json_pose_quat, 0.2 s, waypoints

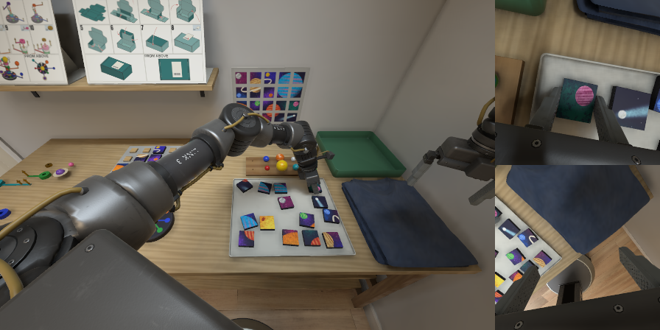R 589 -232 271, 0 0 -100, 0 -100 0, 110. L 697 33 20, 18 -36 -91, -90 -44 0, 45. Base. Head 29 43. Camera 123 40 610, 64 35 -68, 48 -88 0
{"right": {"position": [0.589, -0.232, 0.271], "rotation": [0.000, 1.000, 0.000, 0.000], "gripper": 0.110}, "left": {"position": [0.697, 0.033, 0.020], "rotation": [0.110, 0.830, -0.518, 0.175], "gripper": 0.045}, "base": [0.000, 0.000, 0.000], "head": [0.498, 0.751]}

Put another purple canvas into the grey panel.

{"left": {"position": [0.695, 0.034, 0.040], "rotation": [0.110, 0.831, -0.516, 0.175], "gripper": 0.042}}
